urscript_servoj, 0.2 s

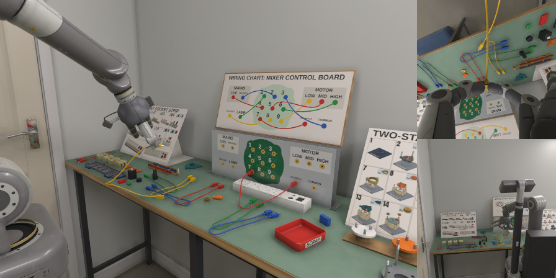R joints -1 -10 21 127 -23 44 -54, 500 144 200, 45 0 -89, 27 95 13, 4, tips 0 -15 159, 30 122 158, 0 12 160, -30 126 155. Torso joints 669. Base. Camera 47 -651 416, 65 73 -22, 75 -66 -1
servoj([-0.0185, -0.1698, 0.3742, 2.2093, -0.3937, 0.7699, -0.9383])
rq_move(248)
set_thumb([0.000, -0.015, 0.159])
set_index([0.030, 0.122, 0.158])
set_middle([0.000, 0.012, 0.160])
set_ring([-0.030, 0.126, 0.155])
set_torso([0.669])
set_base([0.000, 0.000, 0.0000])

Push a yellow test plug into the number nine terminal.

servoj([-0.0811, -0.1498, 0.2577, 2.0452, -0.3308, 1.0115, -1.2568])
rq_move(255)
set_thumb([0.000, -0.001, 0.149])
set_index([0.030, 0.123, 0.158])
set_middle([0.000, -0.009, 0.146])
set_ring([-0.030, 0.127, 0.155])
set_base([0.000, 0.000, 0.0001])
